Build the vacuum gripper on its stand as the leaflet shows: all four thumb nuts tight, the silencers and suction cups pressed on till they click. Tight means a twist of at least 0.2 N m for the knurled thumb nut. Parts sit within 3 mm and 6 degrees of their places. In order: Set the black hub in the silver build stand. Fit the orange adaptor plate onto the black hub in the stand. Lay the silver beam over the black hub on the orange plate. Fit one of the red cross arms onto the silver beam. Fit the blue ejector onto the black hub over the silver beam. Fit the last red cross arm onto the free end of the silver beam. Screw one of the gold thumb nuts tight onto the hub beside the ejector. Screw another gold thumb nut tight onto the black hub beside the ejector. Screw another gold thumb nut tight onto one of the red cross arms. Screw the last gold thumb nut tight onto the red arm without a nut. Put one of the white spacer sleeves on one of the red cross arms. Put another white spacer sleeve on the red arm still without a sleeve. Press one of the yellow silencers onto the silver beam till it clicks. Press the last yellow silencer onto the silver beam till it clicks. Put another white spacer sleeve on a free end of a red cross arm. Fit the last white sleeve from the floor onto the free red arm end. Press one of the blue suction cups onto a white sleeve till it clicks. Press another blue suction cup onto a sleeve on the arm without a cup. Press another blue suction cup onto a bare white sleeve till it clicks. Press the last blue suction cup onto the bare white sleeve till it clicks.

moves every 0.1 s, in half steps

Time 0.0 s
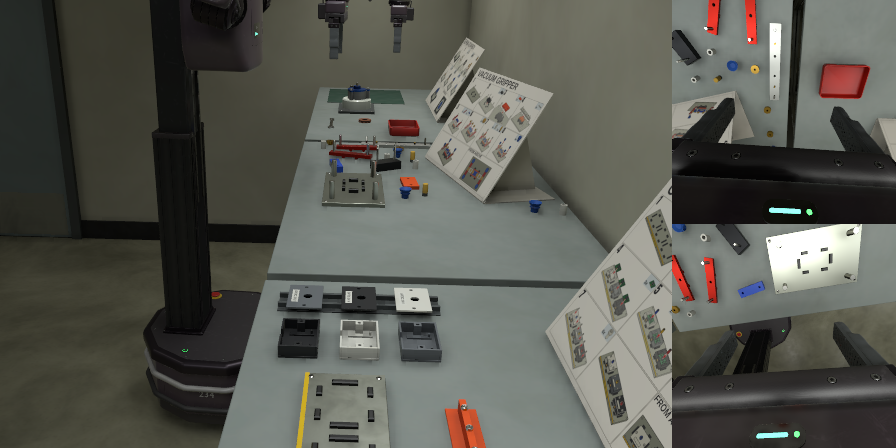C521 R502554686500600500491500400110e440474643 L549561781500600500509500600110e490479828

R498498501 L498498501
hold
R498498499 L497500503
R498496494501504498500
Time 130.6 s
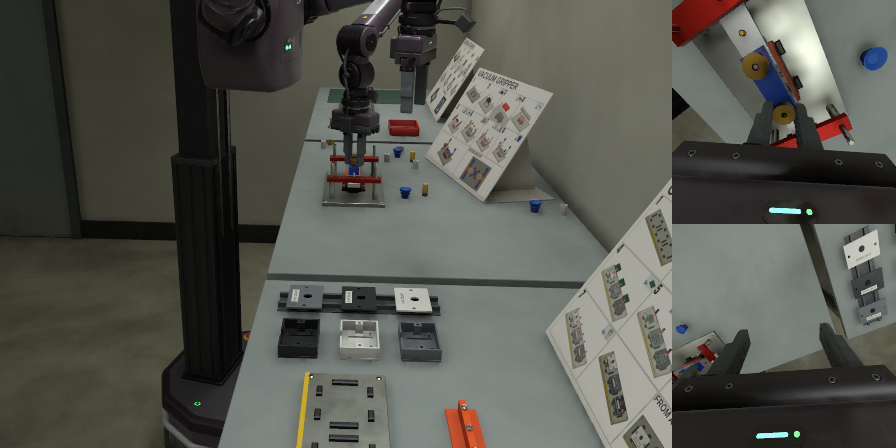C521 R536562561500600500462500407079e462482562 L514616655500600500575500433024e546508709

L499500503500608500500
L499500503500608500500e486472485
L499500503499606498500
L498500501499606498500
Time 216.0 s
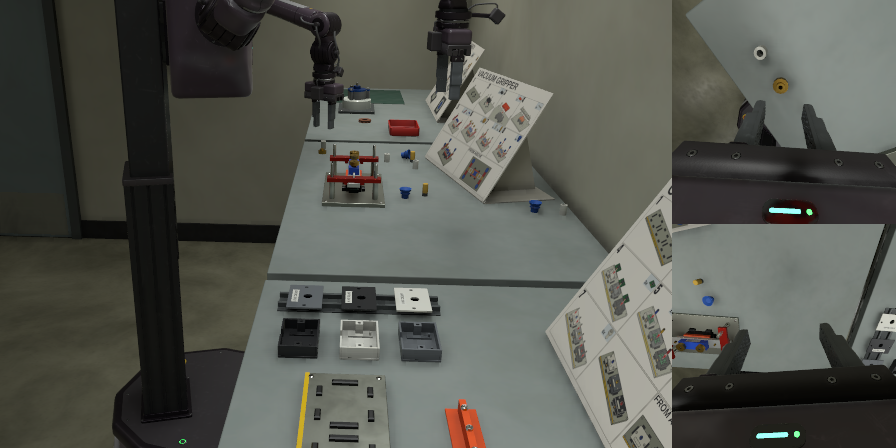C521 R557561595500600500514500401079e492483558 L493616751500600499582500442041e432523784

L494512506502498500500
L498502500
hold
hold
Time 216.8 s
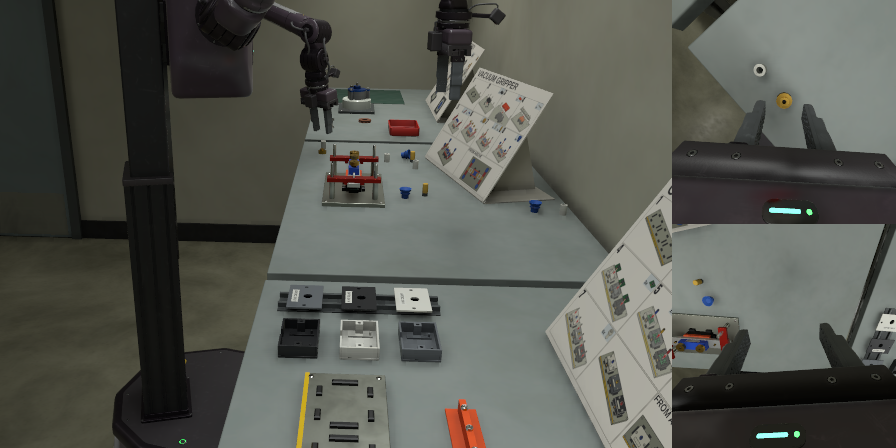C521 R557561594500600500514500401079e492483558 L493619753516598515570500429041e428525784

L502508502528536464500
L504508498524536463500
L502506498520530467500
L500504500516522473500
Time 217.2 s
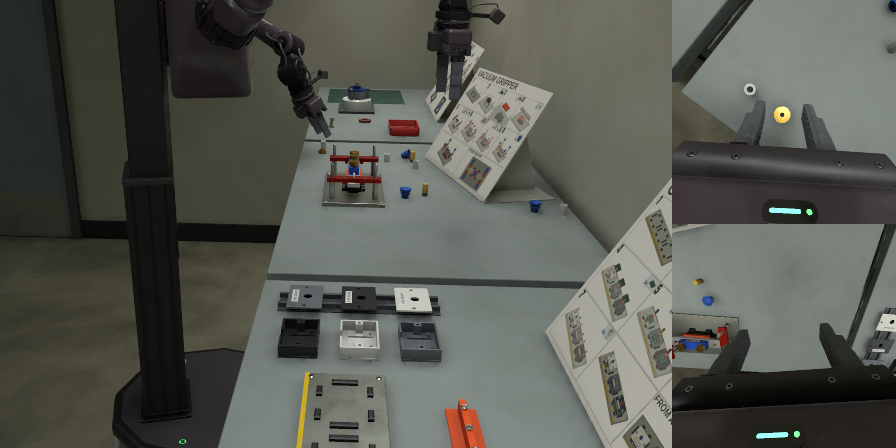C521 R557561594500600500514500401079e492483558 L494621753545586525549499413041e410529784

L500504500511520477500
L502504498511520477500
L502510498509522474500
L502516500510522472500
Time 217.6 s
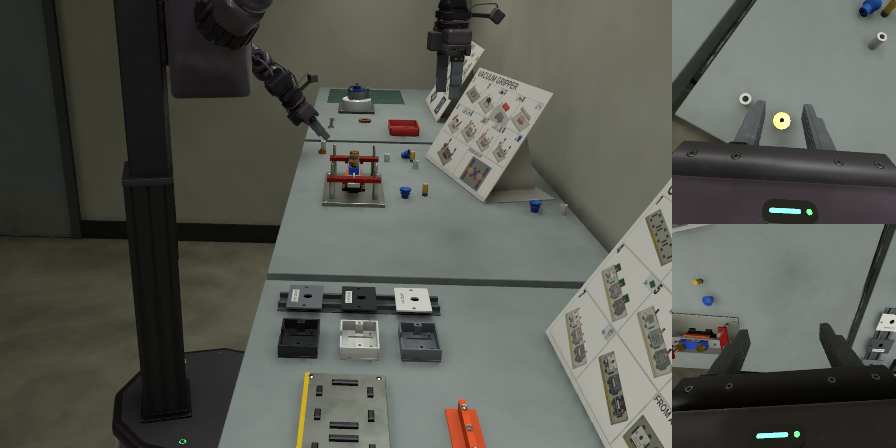C521 R557561594500600500514500401079e492483559 L495623752562574524536500407041e400529782

L502520500510522472500
L500526500505514480500
L500534500
L500534498e540522504
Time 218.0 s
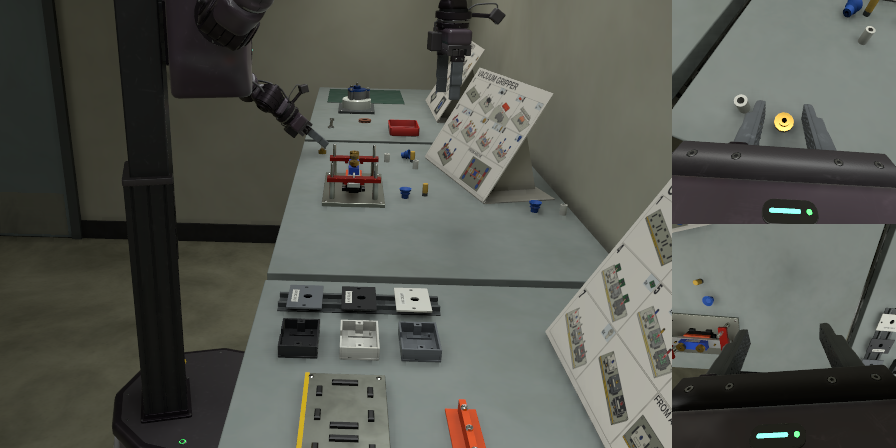C521 R557561595500600500514500401079e492483559 L495629753574564520526500403041e408532783

L498528498502500500460e524522501
L498514498
L498502498
hold
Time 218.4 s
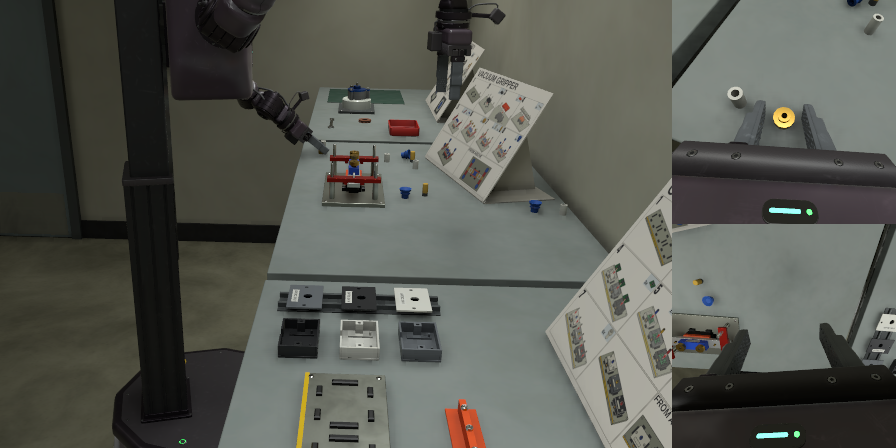C521 R557561594500600500514500401079e492483559 L495633753574564520526500403037e411535784

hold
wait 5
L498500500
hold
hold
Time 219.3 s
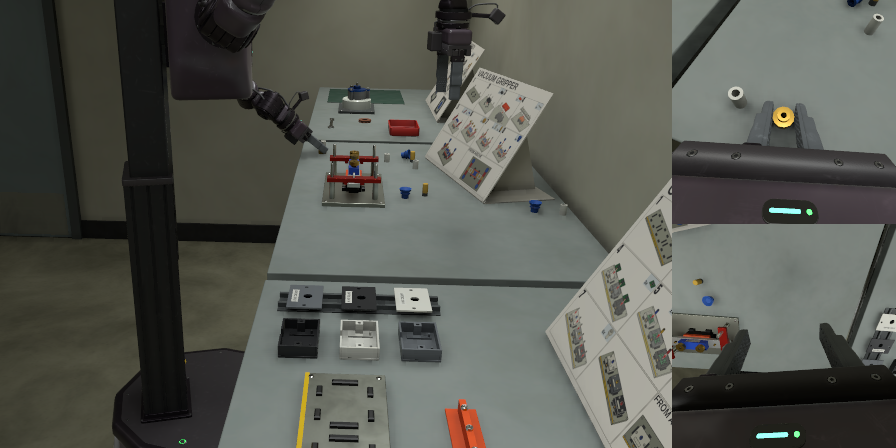C521 R557561594500600500514500401079e492483559 L495633753574564520526500403023e411535784

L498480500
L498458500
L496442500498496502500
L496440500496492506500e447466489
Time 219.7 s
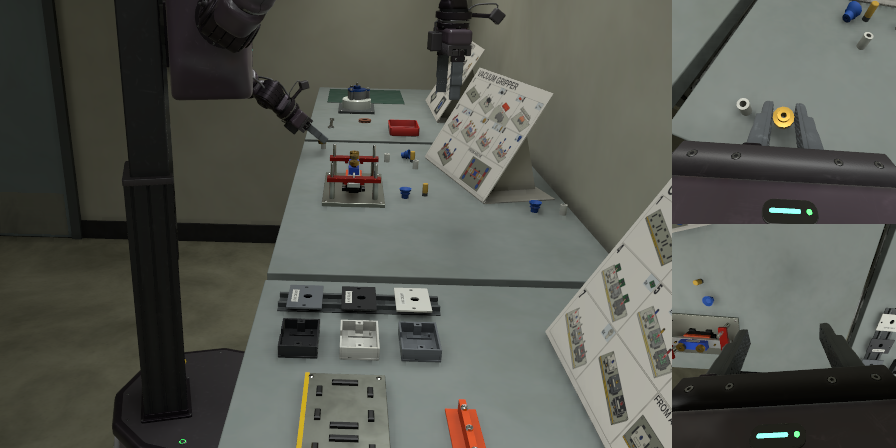C521 R557561595500600500514500401079e492483559 L495623753572566521528500404024e403531782

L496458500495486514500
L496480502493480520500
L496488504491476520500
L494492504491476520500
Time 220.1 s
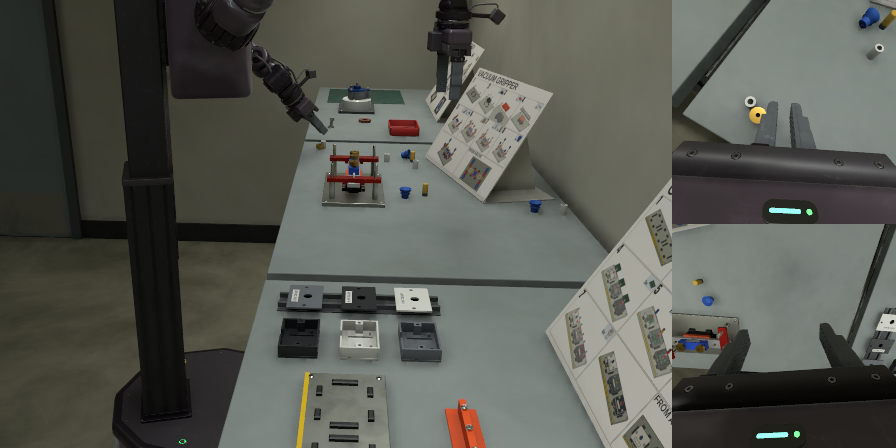C521 R557561594500600500513500401079e492483559 L494619753559576527543499410006e398528781

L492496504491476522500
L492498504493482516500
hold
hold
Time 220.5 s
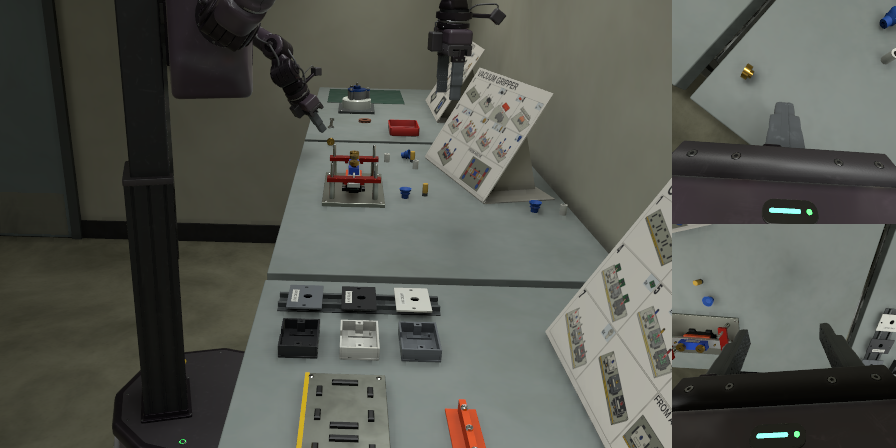C521 R557562594500600500514500401079e492483559 L494618754550581530552499414000e405529783

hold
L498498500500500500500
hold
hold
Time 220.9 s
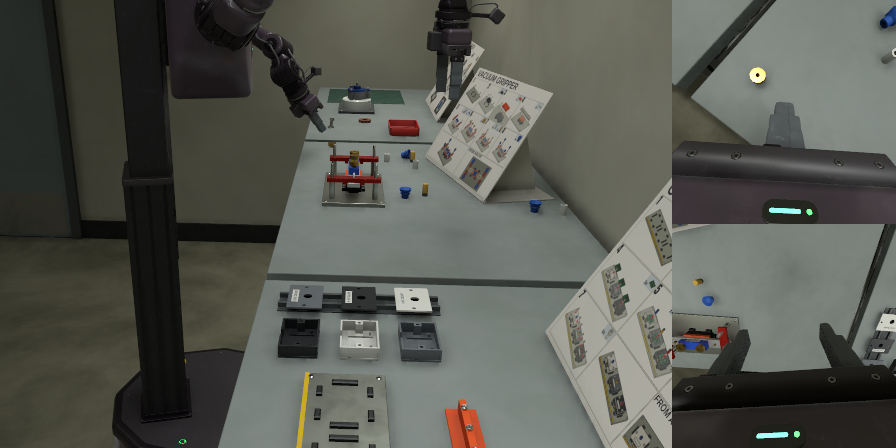C521 R557561594500600500514500401079e492483559 L493618754550581530552499414000e405529783

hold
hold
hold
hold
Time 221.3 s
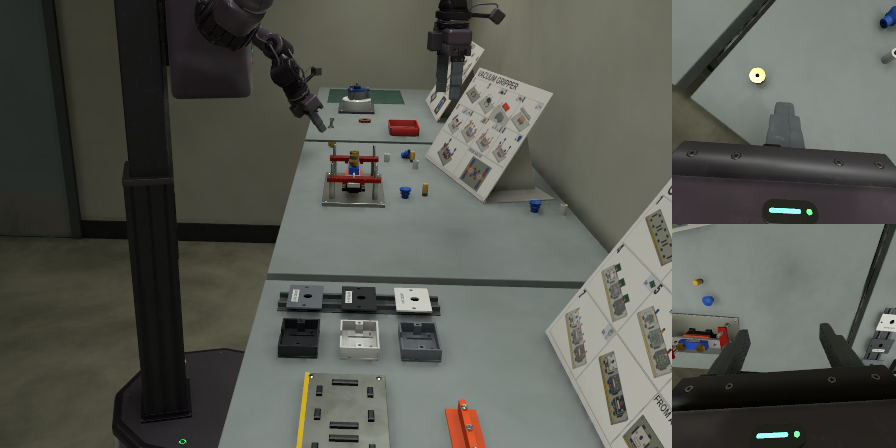C521 R557561594500600500514500401079e492483559 L494618754550582530552499414000e405529783

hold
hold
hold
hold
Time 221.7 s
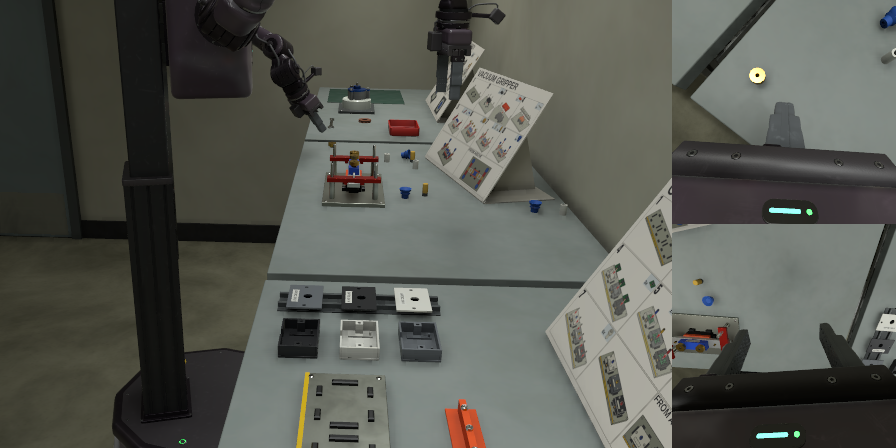C521 R557561594500600500514500401079e492483559 L494618754550582530552499414000e405529783

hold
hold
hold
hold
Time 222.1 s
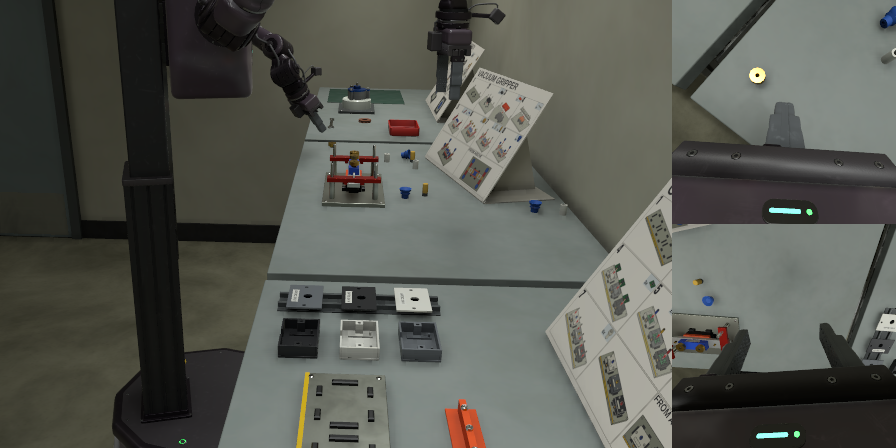C521 R557561594500600500514500401079e492483559 L493618754550582530552499414000e405529783

hold
L502502498496500500500
L510506499490498503500
L518508501482496507500
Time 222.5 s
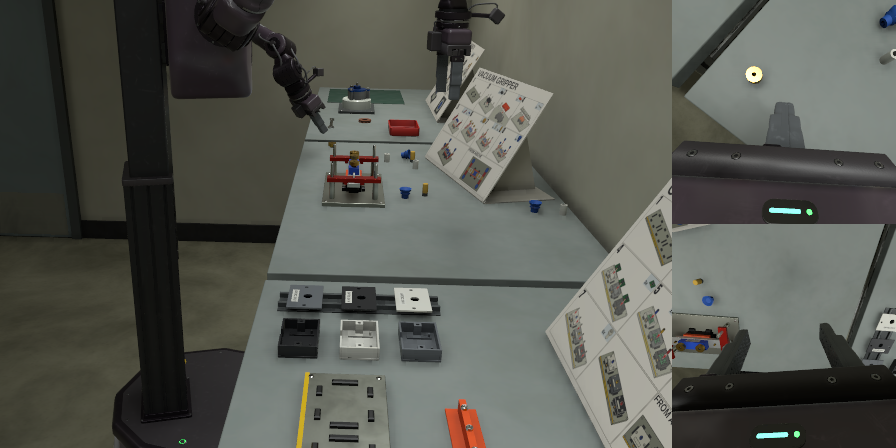C521 R557561594500600500514500401079e492483559 L495619754548584525553496415000e406529783

L520508505475492513500
L515502511473488520500
L509490517473480524500e552492505
L501478520472470528500e554484503
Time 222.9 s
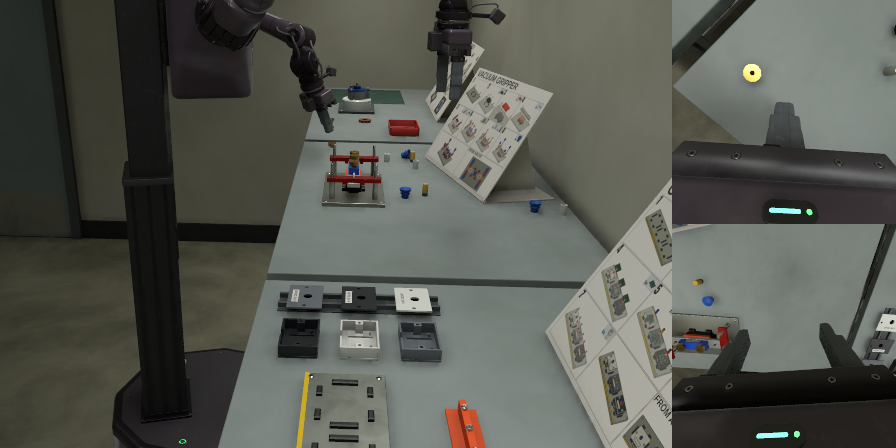C521 R557561595500600500514500401079e492483559 L499619757532594512564488424000e414528784

L493464524476464533500e556480503
L483454521478460533500e550478499
L481448517482460529500e542476496
L483450511489464525500e538478498
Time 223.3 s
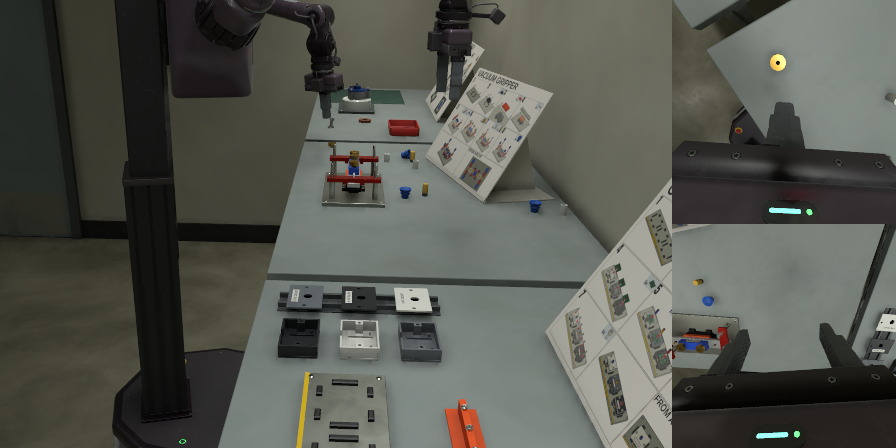C521 R557562595500600500513500401079e492483558 L496609761507600502586495448000e423524785

L486460505493472520500e532484498
L490476501495484512500e518488499
hold
L498498500
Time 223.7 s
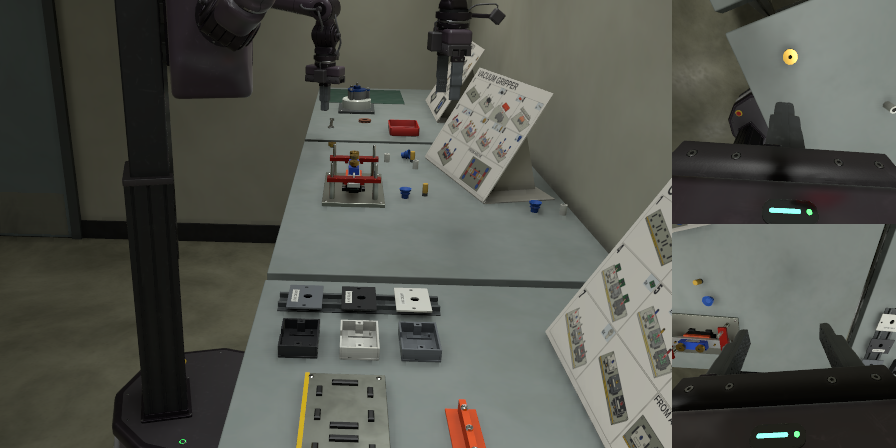C521 R557561594500600500514500401079e492483558 L494604762500600500591500458000e426521784

hold
hold
L500498502500500500514
L504500506502500500527
L511516517
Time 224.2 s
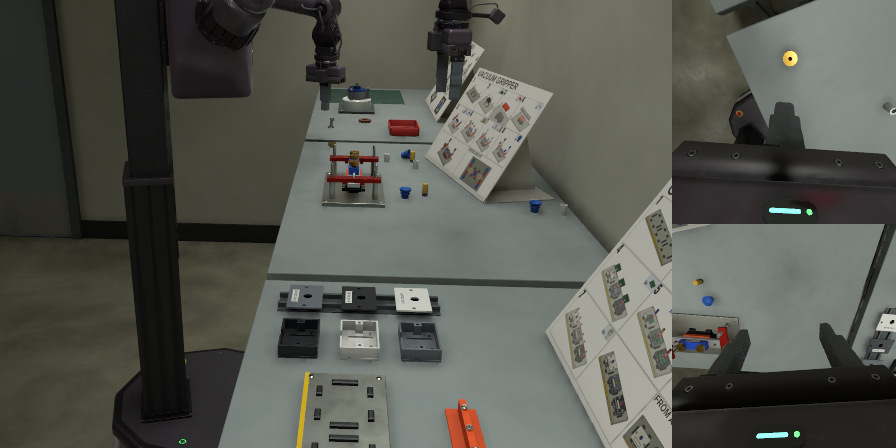C521 R557561594500600500514500401079e492483558 L495604763500600500591500458000e427521784

L518536529500500498539
L522552535
L520560533500500500534
L513554521
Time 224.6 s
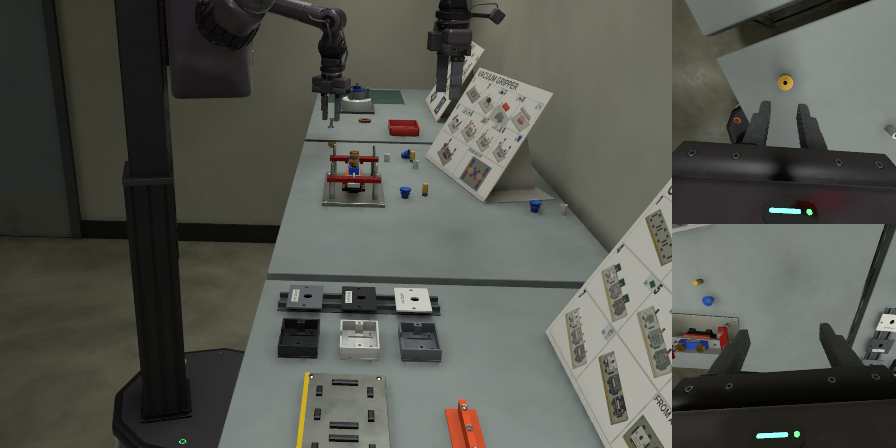C521 R557561595500600500514500401079e492483558 L500615770500600500591500458036e431523784

L504540508
L500518500
L498504498
hold
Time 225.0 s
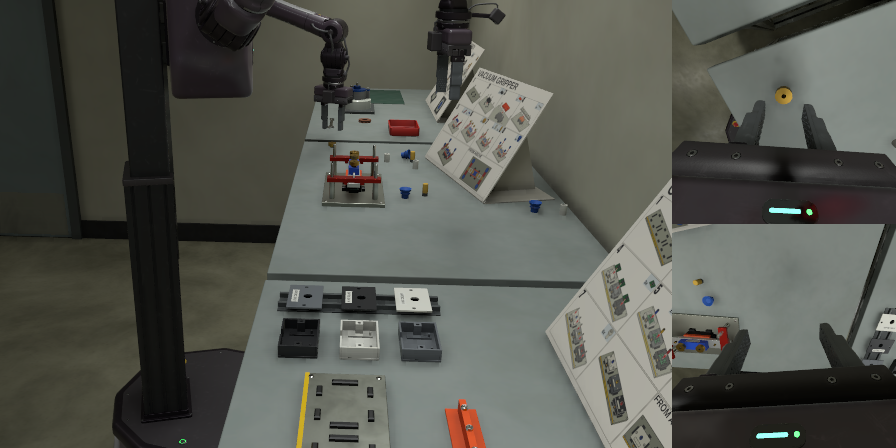C521 R557561594500600500514500401079e492483558 L501621771500600500591500458042e433524784

hold
hold
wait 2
L498496498
hold
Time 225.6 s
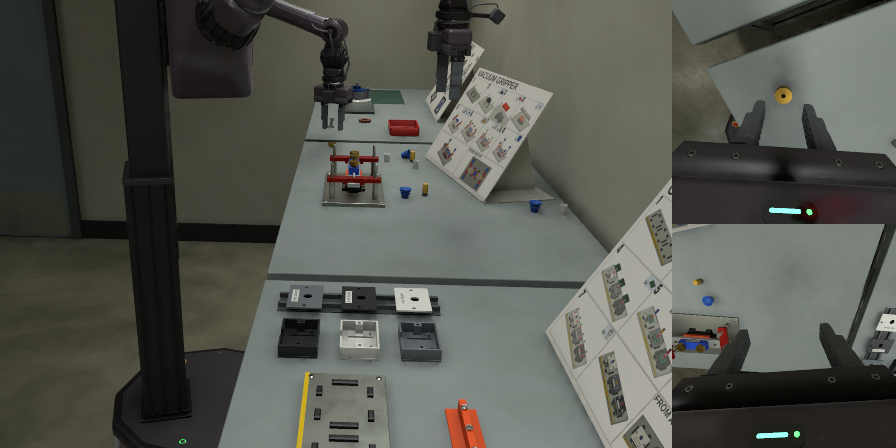C521 R557561595500600500514500401079e492483558 L501621771500600500591500458042e433524784

hold
hold
L498518500
L496538500
L496544498
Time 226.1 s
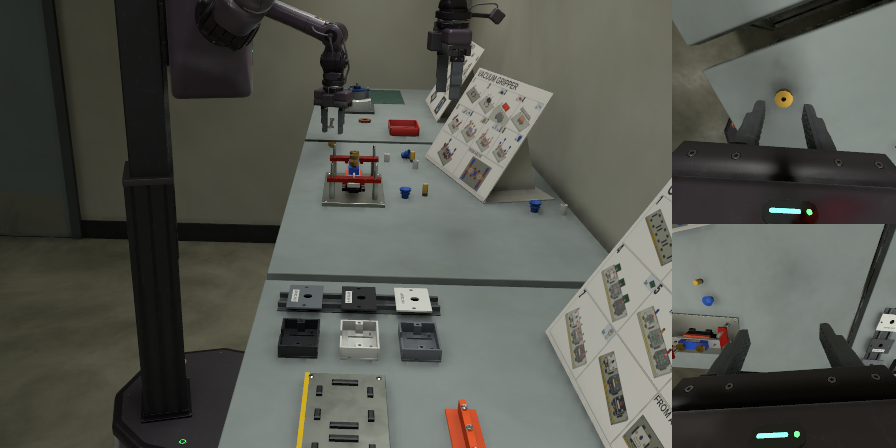C521 R557561594500600500514500401079e492483558 L500625771500600500591500458042e434525784

L498542498e520506497
L498538500e520506495
L498530500e516506497
L496518500
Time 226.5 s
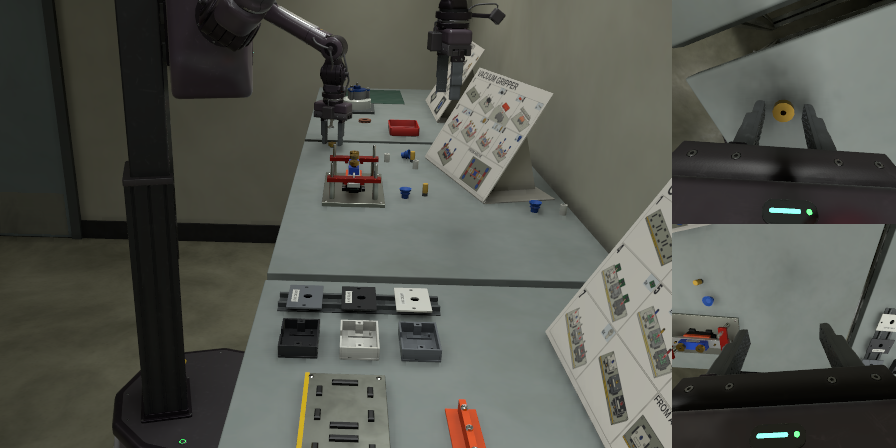C521 R557562594500600500514500401079e492483558 L500634771500600500591500458042e437527783

L498504498
hold
L498498498500500498495
hold
